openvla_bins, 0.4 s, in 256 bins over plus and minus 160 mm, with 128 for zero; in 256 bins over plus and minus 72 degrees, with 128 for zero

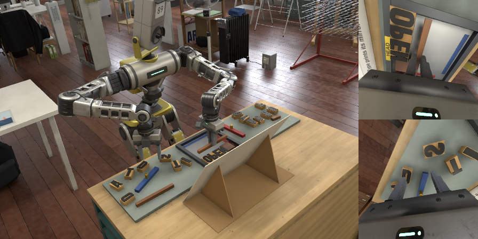R -120 155 1393, 10 86 50, 99 -4 -12, 64. L 146 99 1455, 11 85 51, -61 -35 71, 12. Base. Camera 904, -10 -86 -51

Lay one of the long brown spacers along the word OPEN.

128 128 128 128 128 128 148 128 131 129 127 128 129 15 128 128 128
